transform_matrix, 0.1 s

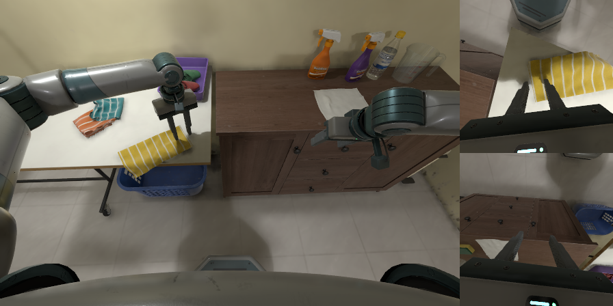R 497 -298 949, 42 0 -91, 4 100 1, 70. L 607 177 857, -3 4 -100, -51 86 5, 41. Base. Head 0 56. Camera 127 -1 1443, 56 0 -83, 0 -100 0
right matrix: -0.908 0.036 0.418 0.497 0.037 0.999 -0.005 -0.298 -0.418 0.011 -0.908 0.949; gripper: 0.070
left matrix: -0.858 -0.513 -0.031 0.607 -0.514 0.857 0.040 0.177 0.006 0.050 -0.999 0.857; gripper: 0.041
base: 0.000 0.000 0.000
head: 0.000 0.977

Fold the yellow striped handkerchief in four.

right matrix: -0.907 0.036 0.419 0.497 0.037 0.999 -0.005 -0.298 -0.419 0.011 -0.908 0.949
left matrix: -0.858 -0.513 -0.028 0.607 -0.514 0.857 0.040 0.177 0.003 0.048 -0.999 0.847
head: 0.003 0.975
